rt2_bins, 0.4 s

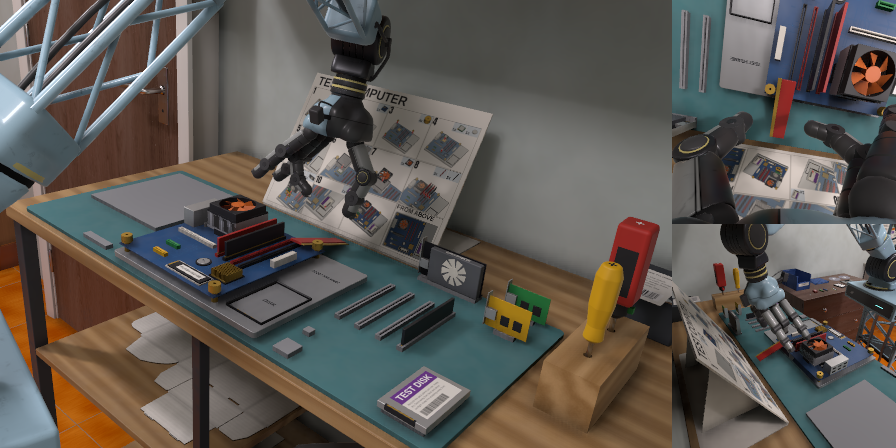R 714 255 114, -25 -8 -97, -36 93 2, 68, tips 0 -55 176, 30 125 157, 0 36 164, -30 121 160. Base. Camera 79 -598 514, 57 72 -39, 80 -59 8

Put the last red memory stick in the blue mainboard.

0 136 128 85 127 132 105 173 128 138 115 128 128 128 128 127 128 128 128 128 128 128 128
